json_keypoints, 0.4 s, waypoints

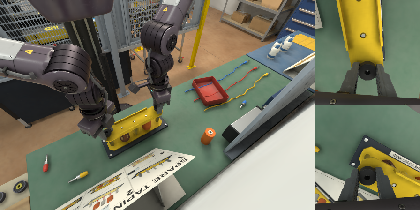R 461 -104 116, 0 0 -100, -55 83 0, 27. L 461 110 116, 0 0 -100, -98 20 0, 27. Base. Camera 760 -99 581, -52 36 -78, 54 84 3
{"right": {"points": [460.6, -104.0, 235.6, 473.4, -123.2, 115.6, 447.6, -84.1, 115.7]}, "left": {"points": [461.0, 109.9, 235.9, 438.1, 114.9, 115.9, 483.9, 105.3, 115.9]}, "base": [0.0, 0.0, 0.000]}

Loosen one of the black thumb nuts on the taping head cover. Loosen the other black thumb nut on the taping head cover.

{"right": {"points": [461.4, -104.6, 236.3, 478.3, -106.0, 116.2, 443.6, -103.0, 116.4]}, "left": {"points": [463.0, 110.1, 236.0, 449.2, 99.0, 116.1, 475.9, 121.3, 116.0]}, "base": [-0.3, -0.4, 0.000]}
